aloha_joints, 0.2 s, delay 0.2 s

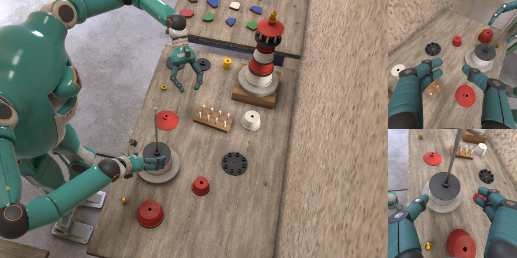R joints 70 77 -70 121 89 -28 59, 454 -108 172, 30 69 -66, 95 -17 26, 93, tips 0 -55 146, 12 56 146, -12 54 147. L joints 51 70 -30 107 -82 53 -114, 527 182 240, 38 -67 -64, -87 -49 0, 37, tips 0 28 145, 12 -27 147, -12 -26 147. Torso joints 469. Base. Camera 730 -881 1504, -9 57 -82, 97 22 4
[0.882, 1.225, -0.525, 1.870, -1.434, 0.929, -1.982, 0.30, 0.000, 0.028, 0.145, 0.012, -0.027, 0.147, -0.012, -0.026, 0.147, 1.220, 1.340, -1.229, 2.113, 1.558, -0.486, 1.032, 0.74, 0.000, -0.055, 0.146, 0.012, 0.056, 0.146, -0.012, 0.054, 0.147, 0.469, 0.000, 0.000, 0.000]

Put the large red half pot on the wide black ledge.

[0.883, 1.225, -0.525, 1.871, -1.435, 0.929, -1.980, 0.30, 0.000, 0.028, 0.146, 0.012, -0.026, 0.147, -0.012, -0.027, 0.147, 1.093, 1.300, -1.071, 1.747, 2.135, -0.711, 0.424, 0.76, 0.000, -0.056, 0.145, 0.012, 0.056, 0.146, -0.012, 0.056, 0.147, 0.469, 0.000, 0.000, 0.000]
